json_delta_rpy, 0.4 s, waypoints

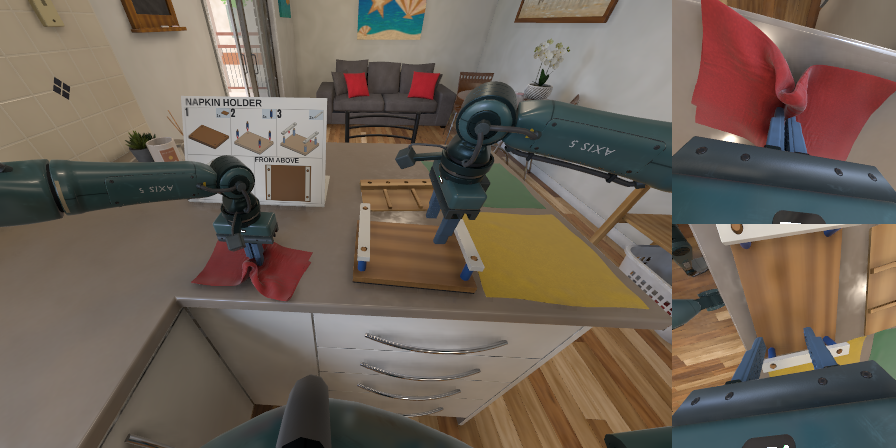R 450 -229 1032, 15 -2 -99, 98 -13 15, 54. L 504 136 914, 0 0 -100, 17 99 0, 3. Base. Head -5 40. Camera 113 -8 1327, 77 -7 -64, -9 -100 0

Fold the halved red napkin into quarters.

{"right": {"position": {"x": 0.6, "y": 0.1, "z": -0.3}}, "left": {"position": {"x": 9.1, "y": -21.7, "z": 54.7}, "rotation": {"roll": 0.1, "pitch": 0.6, "yaw": 14.3}, "grip": 0.04}, "base": {"forward": 0.0, "left": 0.1, "turn_left": 0.0}}
